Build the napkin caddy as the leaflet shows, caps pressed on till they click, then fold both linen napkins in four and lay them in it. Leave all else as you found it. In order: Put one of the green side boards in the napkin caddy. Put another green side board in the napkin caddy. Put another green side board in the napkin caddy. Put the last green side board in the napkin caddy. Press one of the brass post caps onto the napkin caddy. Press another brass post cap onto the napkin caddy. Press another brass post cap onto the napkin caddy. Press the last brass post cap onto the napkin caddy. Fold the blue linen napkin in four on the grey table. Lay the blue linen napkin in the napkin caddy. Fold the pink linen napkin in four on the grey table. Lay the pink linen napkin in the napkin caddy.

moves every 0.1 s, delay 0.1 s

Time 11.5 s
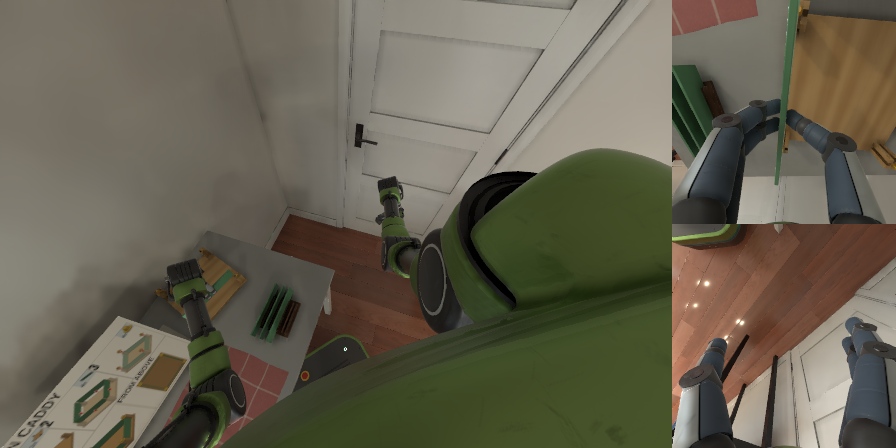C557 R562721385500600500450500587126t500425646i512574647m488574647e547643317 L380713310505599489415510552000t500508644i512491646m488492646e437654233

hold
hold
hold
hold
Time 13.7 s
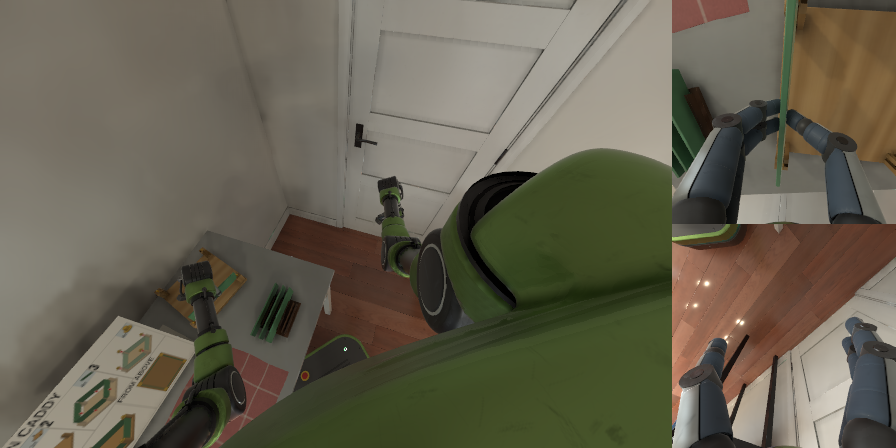C557 R562721385500600500450500587126t500425646i512574647m488574647e547643317 L381721311501599485416509554000t500509644i512492646m488492646e436653235

L499506498505500497500
L500504498504499498500
L501502497502498499500
L502501497501497499500
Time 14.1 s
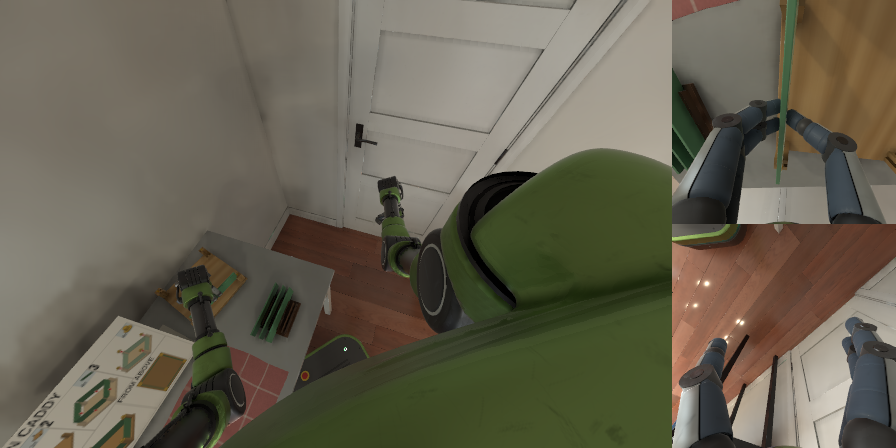C557 R562721385500600500450500587126t500425646i512574647m488574647e547643317 L380723312505600491417509554000t500509644i512492646m488492646e436654233

L503500497501497499500
L503500498501497500500
L503500498
L500503498501500499500
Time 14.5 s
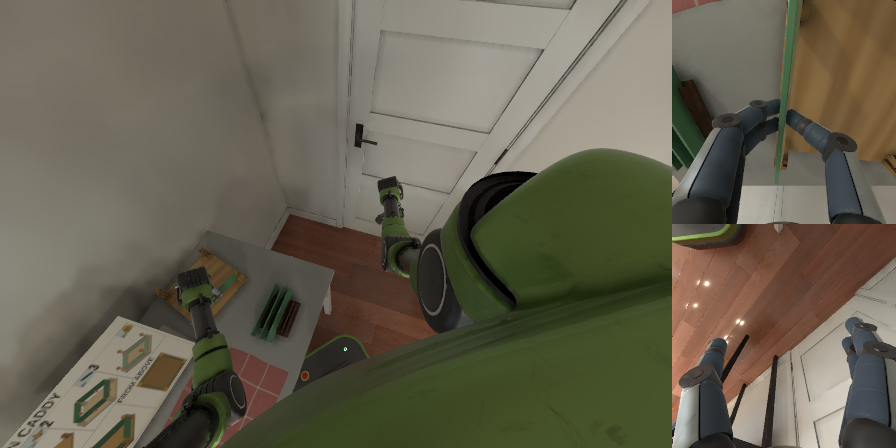C557 R562721385500600500450500587126t500425646i512574647m488574647e547643317 L381724311506600493415509552000t500509644i512492646m488492646e437654232

L498505499501502499500
L498504499501503499500
hold
hold
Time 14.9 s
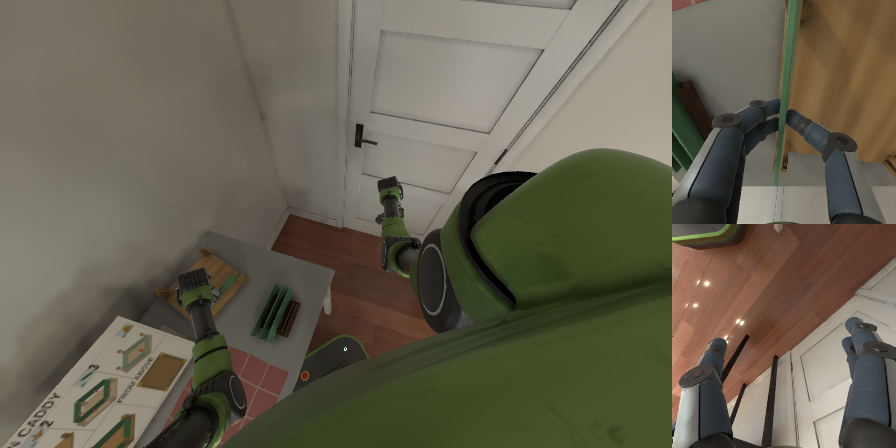C557 R562721385500600500450500587126t500425646i512574647m488574647e547643317 L381725311506600493415509553000t500509644i512492646m488492646e437654232

hold
L501505499
L502510498
L506513496
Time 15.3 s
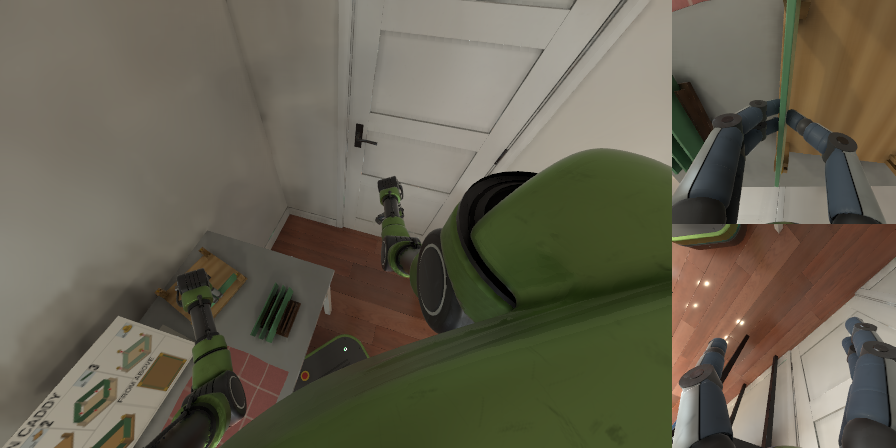C557 R562721386500600500450500587126t500425646i512574647m488574647e547643317 L381726311506600494416509553000t500509644i512492646m488492646e437654232

L511513492
L516513489500500499500
L519514486
L519513486t500478489i500518490m500516492
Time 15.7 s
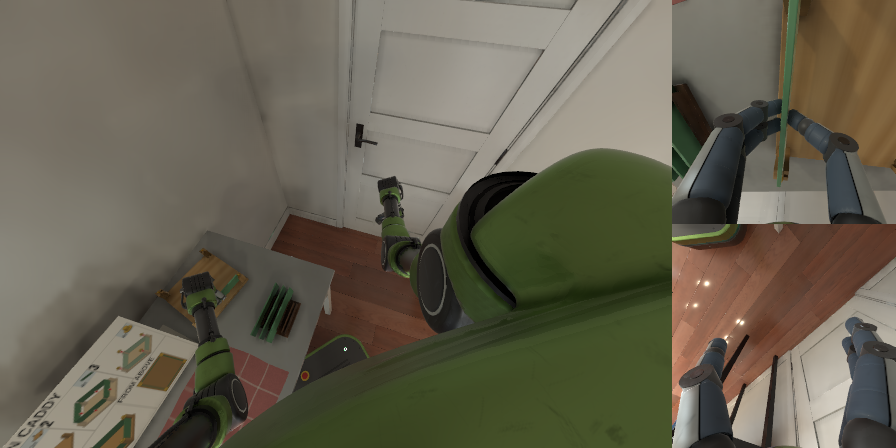C557 R562721385500600500450500587126t500425646i512574647m488574647e547643317 L383729310506600494416508554000t500510645i512493646m488494645e438654231

L520514485
L516514488
L511513491
L508512493
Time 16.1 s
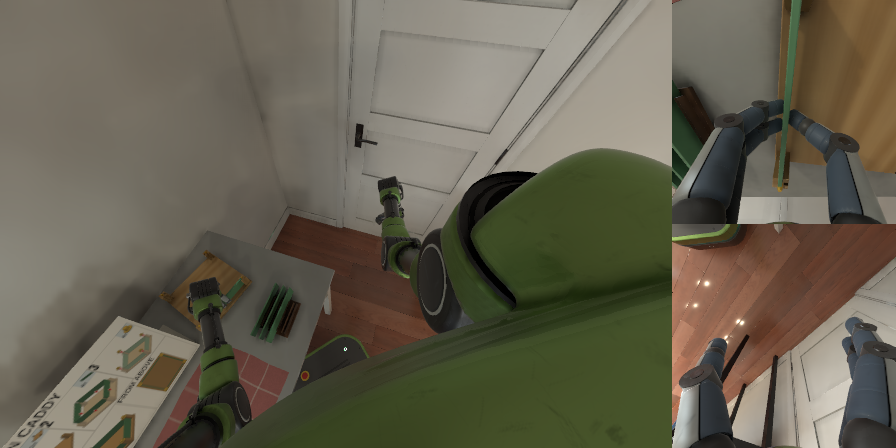C557 R562721385500600500450500587126t500425646i512574647m488574647e547643317 L388733307506600495416508554000t500511645i512494646m488494645e441655227

L505507495
hold
hold
hold
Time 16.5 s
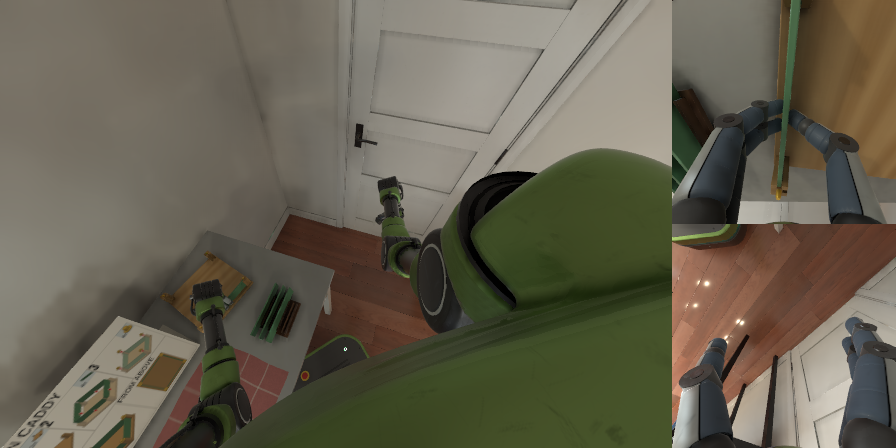C557 R562721385500600500450500587126t500425646i512574647m488574647e547643317 L389735306506600494416508554000t500511645i512493646m488494645e441655227

hold
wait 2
L501503497t500489495i500509495m500508496
L501504497t500501500i500501500m500501500
Lt500502500i500499500m500499500
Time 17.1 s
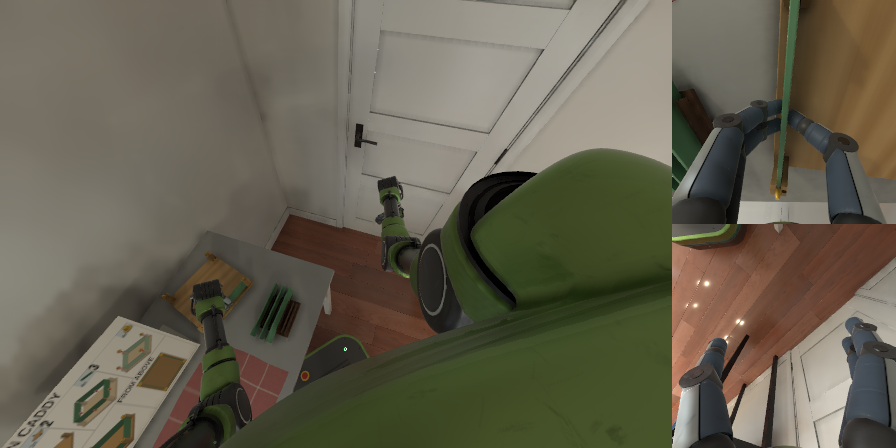C557 R562721386500600500450500587126t500425646i512574647m488574647e547643317 L389735306506600494416509554000t500510645i512492646m488493646e441655227

L500502498t500503500i500498500m500498500
L500499498t500503500i500496500m500496500
L500494499t500507500i500491500m500491500
L500488498t500514500i500485500m500485500
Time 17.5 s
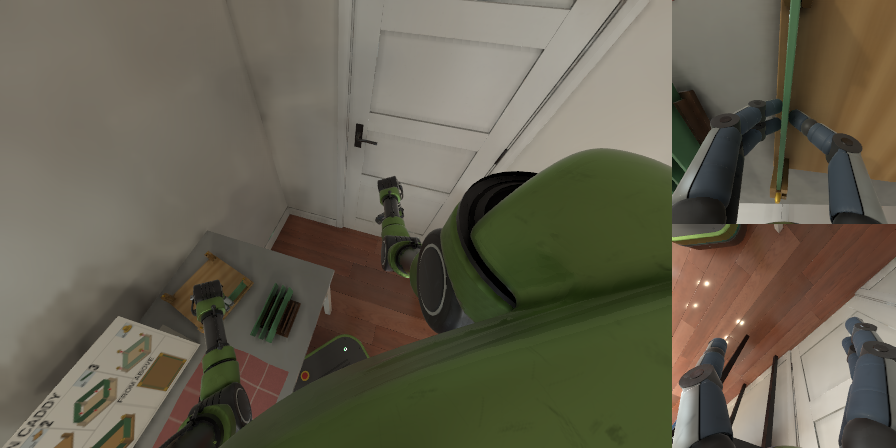C557 R562721386500600500450500587126t500425646i512574647m488574647e547643317 L389735306507600494416509554006t500514645i512490646m488491646e441655227

R500499498 L501481499t500511500
L504470498500499500500m500491501
L511463497500497500500
L528465494501494501500
